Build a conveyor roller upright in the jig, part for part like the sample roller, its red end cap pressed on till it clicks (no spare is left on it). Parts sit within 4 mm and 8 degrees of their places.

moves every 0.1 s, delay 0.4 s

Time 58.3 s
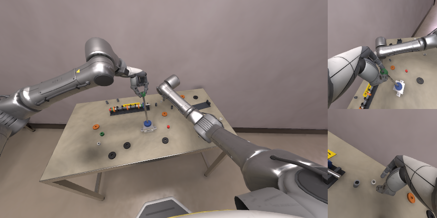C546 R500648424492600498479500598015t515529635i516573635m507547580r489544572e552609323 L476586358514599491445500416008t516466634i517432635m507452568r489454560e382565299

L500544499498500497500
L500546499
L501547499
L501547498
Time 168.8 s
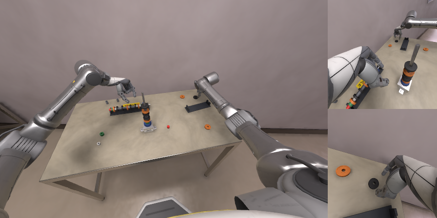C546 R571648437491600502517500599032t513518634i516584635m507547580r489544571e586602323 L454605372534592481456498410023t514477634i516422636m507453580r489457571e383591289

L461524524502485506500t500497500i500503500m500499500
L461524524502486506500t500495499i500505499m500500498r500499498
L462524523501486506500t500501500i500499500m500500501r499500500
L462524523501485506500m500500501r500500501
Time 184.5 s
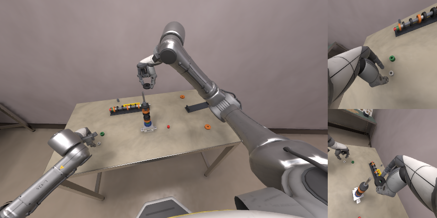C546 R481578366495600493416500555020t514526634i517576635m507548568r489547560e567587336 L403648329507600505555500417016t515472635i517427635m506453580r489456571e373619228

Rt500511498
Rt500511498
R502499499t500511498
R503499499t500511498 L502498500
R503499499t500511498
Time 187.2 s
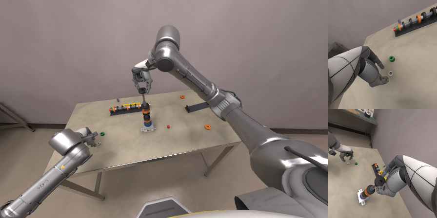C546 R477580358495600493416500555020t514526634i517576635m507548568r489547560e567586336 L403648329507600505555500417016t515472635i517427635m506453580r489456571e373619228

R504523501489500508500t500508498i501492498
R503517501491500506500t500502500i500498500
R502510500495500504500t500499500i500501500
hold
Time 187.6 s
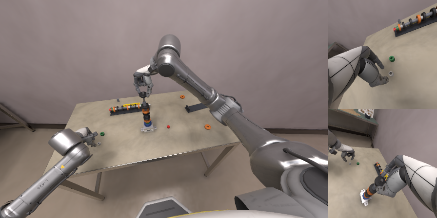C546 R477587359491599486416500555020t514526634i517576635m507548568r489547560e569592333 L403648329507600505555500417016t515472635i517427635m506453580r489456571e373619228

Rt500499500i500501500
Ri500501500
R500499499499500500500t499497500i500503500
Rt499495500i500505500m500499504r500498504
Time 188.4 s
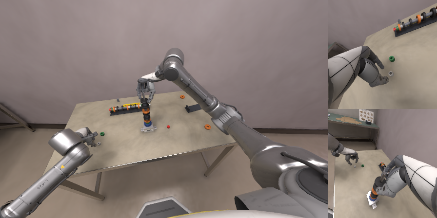C546 R477594359482595473416500555023t514524634i516578636m507548568r489547560e571600329 L403648329507600505555500417016t515472635i517427635m506453580r489456571e373619228

Rm500500505r500498504 L504506501
L506511502
L507516503
Rr500500501 L506516503
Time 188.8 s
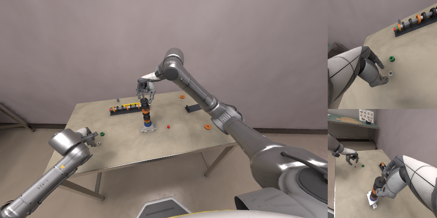C546 R477594359482594473416500555030t513519634i516583636m507547575r489545567e571600329 L403648329507600505555500417016t515472635i517427635m506453580r489456571e373619228

L504510501
L502505500
hold
hold
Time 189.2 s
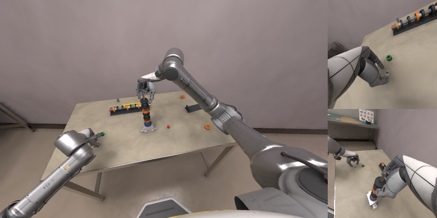C546 R477594359482594473416500555030t513519634i516583636m507547580r489543571e571600329 L405653330507600505555500417016t515472635i517427635m506453580r489456571e375621229

hold
R504497503 Lt501496500i500502500
R507494509 Lt501494500i500505500
R514492518 L501499500i500508500
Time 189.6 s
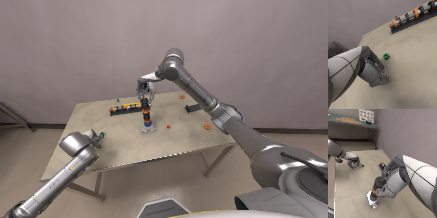C546 R477594359482594473416500555030t513519634i516583636m507547580r489544571e571600329 L406656331507600505555500417016t515472634i517427635m506453580r489456571e377622229

R521492524501501500500t500499500i500501500 Lt501494500i500504500
R529499520501506499500 Lt501495500i500505500
R537509511501510498500 Lt501495500i500505500
R543519502501514497500 Lt501494499
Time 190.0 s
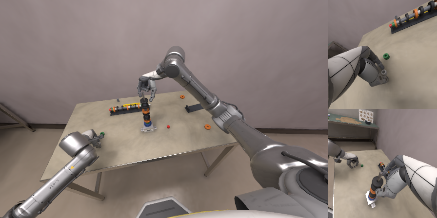C546 R479593362482594473416500555030t513519634i516583636m507547580r489544571e572599330 L406656331507600505555500416012t515470635i517430635m506453580r489456571e377622229

R546525496501517497500e533523474 Li500503499
R547528494502518497500 Lt501489497i502509497m500500498r500500498
R547529493501518496500 Lt502484495i503515494m500500496r500500497
R547529493501517495500 Lt502482494i503517494r500500497
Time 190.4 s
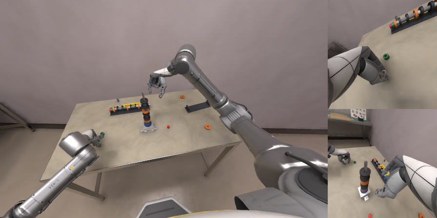C546 R490594369481595475421501561031t513518634i516584636m507547580r489544571e580598328 L406656331507600505555500417006t516466635i517435636m506453580r489456571e377622229

R546528494501517496500 L501498499t502482494i503518494m500500497r500500497
R546529494501518496500 L500493499t501482494i502517494m500500497r500500497
R546529493501518496500 L500486499t501482494m500500497r500500497e494494507
R546528493501518495500 L503475501500502500500t502482494m500500497r500500497
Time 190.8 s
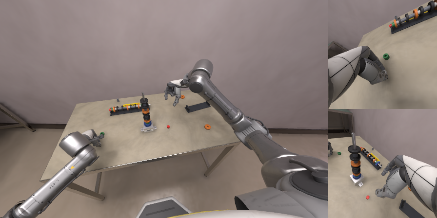C546 R513607367480596483443503582031t513518634i516584636m507547580r489544571e596607315 L406656331507600505555500417003t516464635i518436635m506452578r489456569e377623229

R546528494501518495500 L509467504500506500500t502482494m500500497r500499497
R546529494501518496500 L519463510500511500500t501482494m500500497r500499497
R546530494501518496500 L528463515499516500500t501482494m500500497r500499497
R546529494502518495500 L533464517499518500500t501482494m500500497
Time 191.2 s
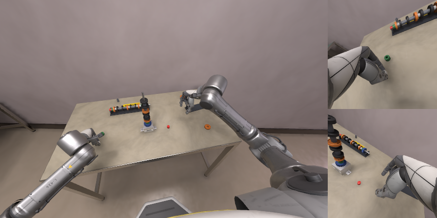C546 R533620366481598490467503594031t513518634i516584636m507547580r489544571e608614300 L406652331507600505555500416003t516463634i517436636m506452574r489456566e375621230

R546529494502518495500 L534464518500518500500t501482494m500500497r500499498
R546529494501518496500 L534464517500518499500t501482494m500499497e500482540
R544528494501517496500 L533464517500518499500t501482494r500498499
R536523495501514496500 L533463518500518499500t501482494
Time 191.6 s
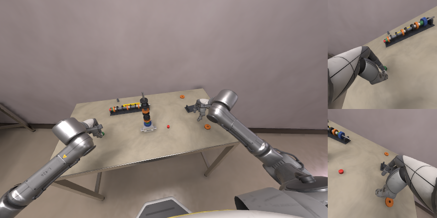C546 R553632364485599496494503600032t513518634i516584636m507547580r489544571e617619283 L415636336508600503538500408003t516463634i517436636m507452571r489455562e373617240

R526516496501510497500 L534463518500518499500t501482494i503518493
R514509497501506498500 L534464518500518499500t501482494
L533464518500518499500t501482494
L533463518500518499500t501482494i503517493
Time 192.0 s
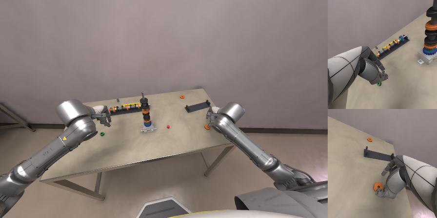C546 R573645362490599501520501598032t513518634i516584636m507547580r489544571e620623268 L430621344508600501512500401003t516463634i517436636m507451568r489454560e373610258

L533463518500518499500t501482494
L534463517501518499500t501482494
L534463517501518499500t501482494
L533464517500518499500t501482494
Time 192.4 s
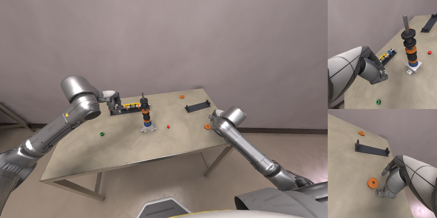C546 R578648361492600503527499596032t513518634i516584636m507547580r489544571e620624262 L445606352508600498485499401003t516463634i517437635m507451568r489453560e377600276

L531466515500516499500t501482494
L525473507501511499500t501482494
L518480499501506499500t501482494
L511486496t501482494
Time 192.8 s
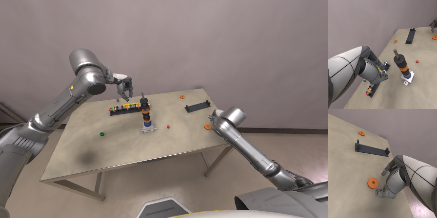C546 R578648361492600503527499596032t513518634i516584636m507547580r489544571e620624262 L459590360507600496458499409003t516463634i517437635m507451568r489453560e384589292

R499498499 L506491495t501482494
L503496497t501482494
Lt501482494
Lt501482494
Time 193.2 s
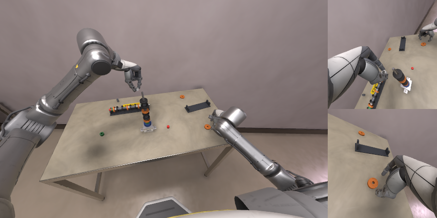C546 R577648361492600503527499596032t513518634i516584636m507547580r489544571e620624262 L469580363507600495446499416003t516463634i517437635m507451568r489453560e391579302

L499499498t501482494
Lt501482494
Lt501482494
Lt501482494
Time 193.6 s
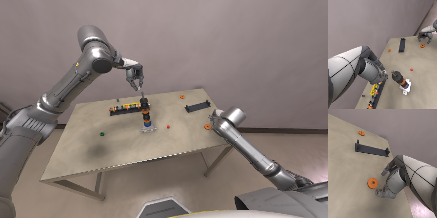C546 R578648361492600503527499596032t513518634i516584636m507547580r489544571e620624262 L471578362507600495445500416003t516463635i517437635m507451568r489453560e393578303

Lt500482494
R498499499 L498499499t500482494
L497499498t500482494
Lt500482494
Lt500482494
R499499499 Lt500482494
Lt500482494
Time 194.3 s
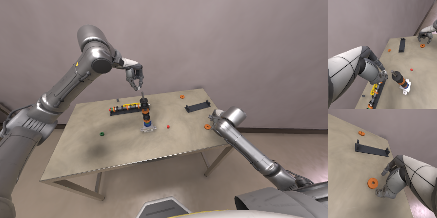C546 R577648361492600503527499596032t513518634i516584636m507547580r489544571e620624262 L471578362507600495446500416003t516464635i517437635m507451568r489453560e392578303

L502500497t500482494
L507500494t500482494
L511500492t500482494
L512500491t500482494
L509501492t500482494
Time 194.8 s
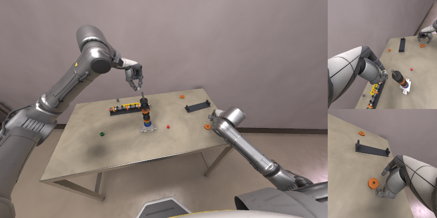C546 R577648361492600503527499596032t513518634i516584636m507547580r489544571e620624263 L470578362507600495446500416003t516464635i517437635m507451568r489453560e392578303

L503502496t500482494
L500504498t500482494
L499506499t500482494
L499510499499500498500t500482494
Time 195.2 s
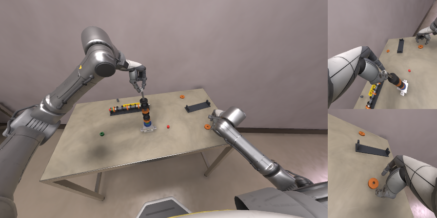C546 R577648361492600503527499596032t513518634i516584636m507547580r489544571e620624263 L475579359507600495446500416003t516464635i517437635m507451568r489453560e394579304

L498515499497500496500t500482494
L498518499496500494500t500482494
L497520500495500491500t500482494
L497518500494500490500t500491497i502509497
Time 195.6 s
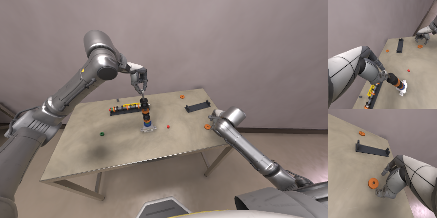C546 R577648361492600503527499596032t513518634i516584636m507547580r489544571e620624263 L476581359508600495445500416003t516464635i517437635m507451568r489453560e395580304

L498512499496500493500t500501500i500501500
L499506499498500497500i500499500
L499502499
L499500499500500499500t500500499i500499500
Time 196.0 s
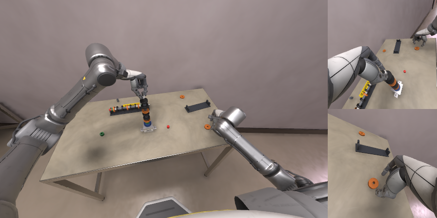C546 R577648361492600503527499596032t513518634i516584636m507547580r489544571e620624263 L476590359518598488445500416004t516464635i517437635m507451568r489453560e393588300

Lt500501500i500499500
Lt499505500i499495500m500500501
Lt499506500i499493500m500499504r500502505
Lt499504500i499495500m500501505
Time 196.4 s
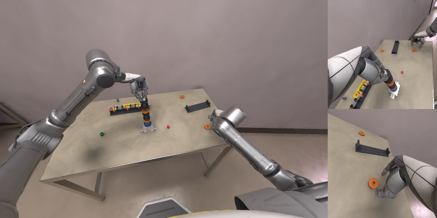C546 R577648361492600503527499596032t513518634i516584636m507547580r489544571e620624263 L476592359523596485445500416007t516466635i517435635m507451568r489453560e393591297

Lm500502508r500501506
R497502500 Lm500501505r500501506
R494508500 Lt500499500m500499504r500501505
R492513501 Lm500500502r500502504
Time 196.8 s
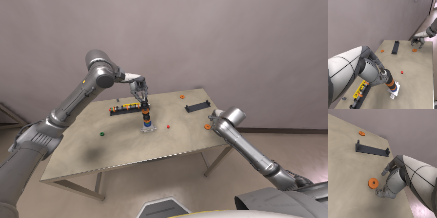C546 R577648361492600503527499596032t513518634i516584636m507547580r489544571e620624263 L476592359523596485445500416014t515470634i516429636m507451570r489454563e393592297

R492517501499500500500t500501500i500499500 Lm500500502r500501502
R494514500t501504500i500495500 Lm500500502
R497509499t501508500i500492500 Lm500500502
Rt502510500i500490500
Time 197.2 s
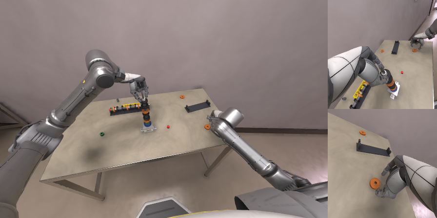C546 R576650361492600503527499596032t513518634i516584636m507547580r489544571e619625263 L476592359523596485445500416015t515471635i516428636m507452576r489456569e393592297

R499500499t502511500i500489500 Lm500500502
Rt500501500i500496500 Lm500501502
Rt500503499i501494498r500500499
Rt500507498i501490497m500500497r500500497
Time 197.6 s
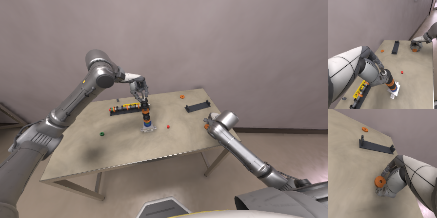C546 R574656362492600502527500596024t514523634i516579636m507547580r489544571e616627262 L476592359523596485445500416014t515470635i516428636m507452578r489457571e393592297

Rt501511497i502488497 L497497500
Rt500511498m500500496r500500497 L493495503
R500495499t501512498i502488498m500500497r500500497 L485493508
R500488499t501512498m500500497r500500497 L476491514
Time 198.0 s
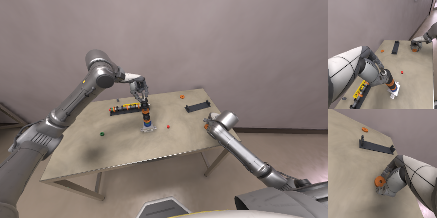C546 R574656362492600502527500596022t514524635i516577636m507547580r489544571e616627262 L476592359523596485445500416013t515470635i516428636m507453580r489457571e393592297

R496477499500498500500t501512498m500500497r500500497 L470496512500497501500t499504500i500497500
R490468499500495500500t501512497i501488497m500500497r500501497 L466505506500493501500t499505500i500495500
R478464501500490500500t501512497m500500497r500501497 L464518497500489502500i500496500
R465465502500486500500t501511497m500500497r500501497 L463528491501486503500
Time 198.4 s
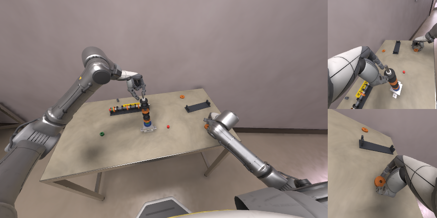C546 R574655362492600502527500596020t514525634i517575636m507548575r489544567e616627262 L471590362523596485445500416013t515470635i516428636m507453581r489457571e391590297

R458467503500483500500t501511498m500500497r500501497 L463533488501484504500
R456468504500482500500t501512498m500500497 L464534487500484504500
R456467504500483500500t501512498m500501498r500501499 L465534487500484503500
R456467504500483501500t501512498r500501499 L465534487500484503500e490522467
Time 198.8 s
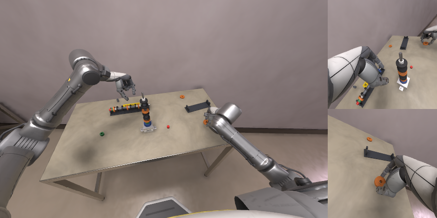C546 R567642362492600501516500599020t514525634i517575635m507548571r489545563e617624268 L456595364523597488456499410020t514475635i516424636m507453581r489457571e385590292

R455467503499482501500t501512498 L464533486500484504500
R456468503499482501500t501512498 L464533487500484504500
R456467504500483501500t501512498 L465534487500484504500
R456467504500483501500t501512498 L465534487500484504500
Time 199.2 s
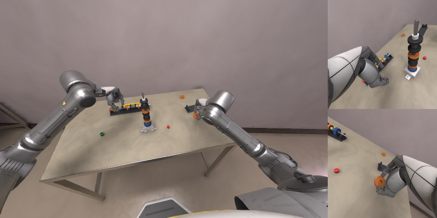C546 R548628364492600500490500600021t514525634i517575635m507548568r489546561e614621284 L441610359520598494480498402020t514475635i516424636m507453581r489457571e377599276

R456467503500482501500t501512498 L465534487500484504500
R456468503500482501500t501512497 L465534487500483504500
R456468504500483501500 L465533487500483504500
R456467504500483501500 L465533488501484504500
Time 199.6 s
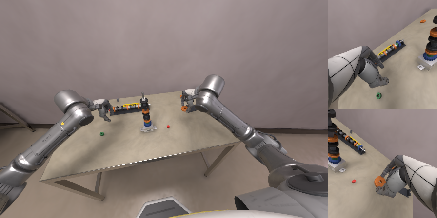C546 R529614366492600497465500594021t514525634i517575635m507549568r489546560e606614302 L425625353517599498504497400020t514475635i516424636m507453581r489457571e373608261

R455467504500483501500 L471529490501486504500
R456467503500483501500 L479522492500490503500
R458468503500483501500 L488512495500494502500
R459468503500483501500 L496504497
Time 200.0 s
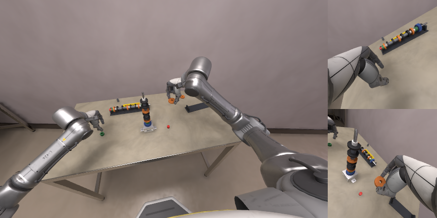C546 R512602367494600495444500583021t514525634i517575635m507549568r489546560e594605318 L411638349512599501526498403020t514475635i516424636m507453581r489457571e373614248

R467472499500487501500
R477478494500493501500
R487485491
R494490492
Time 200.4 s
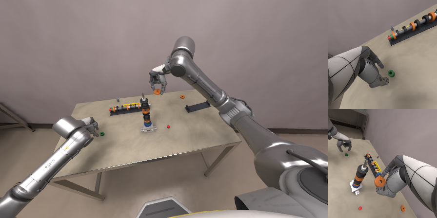C546 R493589369495600493424501565021t514525634i517575635m507549568r489546560e579593331 L401648346508600503541500409021t514475635i516424636m507453581r489457571e374618240

R498494495501500501500
L501499500
R501499499500500501500
hold
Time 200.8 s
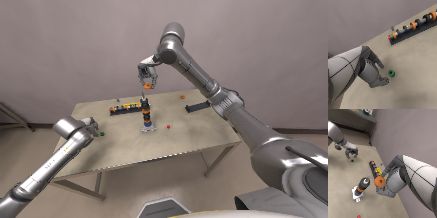C546 R482579366496600492417501555021t514525634i517575635m507549568r489546560e569585336 L401648345508600504541500409021t514475635i516424636m507453581r489457571e375618240

hold
hold
hold
R503499499 L502498500
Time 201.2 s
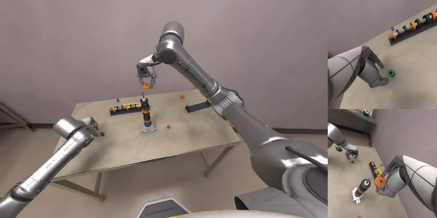C546 R481578366495600493417500555021t514525634i517575635m507549568r489546560e569585336 L401648346508600503541500409021t514475635i516424636m507453581r489457571e375618240

hold
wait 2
R499500495 L501499499
R496500491
R493500487
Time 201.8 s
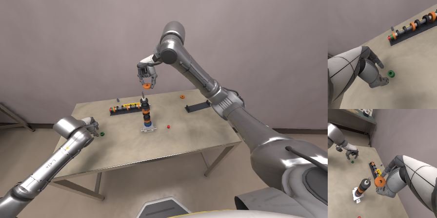C546 R481578366495600493417500555021t514525634i517575635m507549568r489546560e569585336 L401648346508600504541500409021t514475635i516424636m507453581r489457571e375618240

R491500484
R492500486
R495500490
R498501494
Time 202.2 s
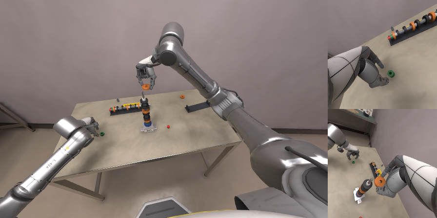C546 R480578364495600493417500555021t514525634i517575635m507549568r489546560e568585336 L401648346508600504541500409021t514475635i516424636m507453581r489457571e375618240

R500503497
R501504499
R501506499
R501509499499500500500
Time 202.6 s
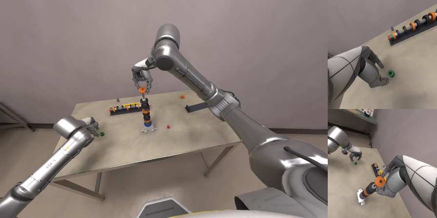C546 R477579359495600493417500555021t514525634i517575635m507549568r489546560e566586336 L401648346508600503541500409021t514475635i516424636m507453581r489457571e375618240

R502511500498500501500
R502513500495500503500
R502515500493500505500t501509498i500492498
R502512500494500505500t500503500i500497500
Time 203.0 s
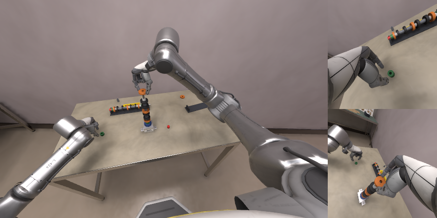C546 R476581358495600493417500555021t514525634i517575635m507549568r489546560e566588336 L401648346508600504541500409021t514475635i516424636m507453581r489457571e375618240

R502507500496500503500t500499500i501500500
R502503500i501500500
Rt500499500i500501500
Ri500501500
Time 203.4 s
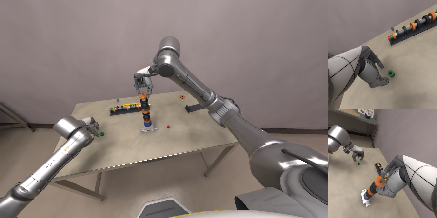C546 R476588358490598485417500555021t514525634i516575635m507549568r489546560e568593333 L401648346508600504541500409021t514475635i516424636m507453581r489457571e375618240

R501499499t500497500i500503500
Rt499495500i500506500m500499504r500499503
Rt499496500m500499506r500499506
Rm500500506r500499507
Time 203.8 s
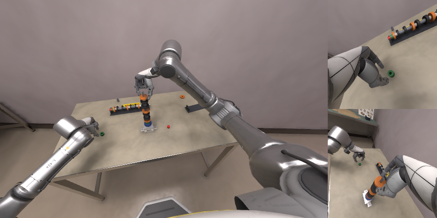C546 R477589359489598482416500555024t514523634i517577636m507549568r489546560e569595332 L401648346508600504541500409021t514475635i516424636m507453581r489457571e375618240

Rm500500507r500499506 L502500500
Rm500500506r500499505 L504506501
Rm500499505r500499504 L506511502
L507515502
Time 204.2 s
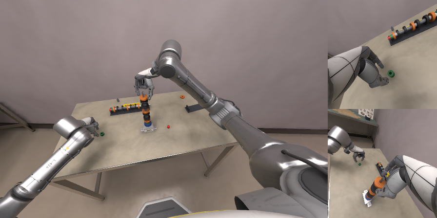C546 R477589359489598482416500555030t513519634i517583636m507548573r489545564e569595332 L401648346508600503541500409021t514475635i516424636m507453581r489457571e375618240

L508516502
L505512501
L502505500
L501502499
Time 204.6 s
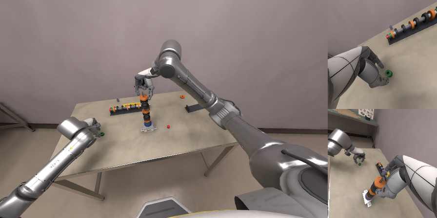C546 R477589359489598482416500555031t513518634i517583636m507547579r489544570e569595332 L403652347508600503541500409021t514475635i516424636m507453581r489457571e376620241

hold
hold
R503497503 Lt501497500i500501500
R507495508 Lt501494500i500505500
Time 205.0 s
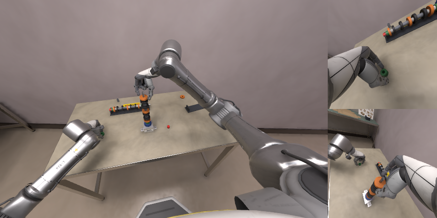C546 R476589359489598482416500555031t513518634i517583636m507547580r489544571e568595332 L404656347508600503541500409020t514475635i516424636m507453581r489457571e379622240

R513492517 Lt502490500i500508500
R518492523t500502500i499498500 Li500511500
R521503520501504500500t501505500i500495500 Li500507500
R522517512501508499500i500494500 Lt501495500i501507500
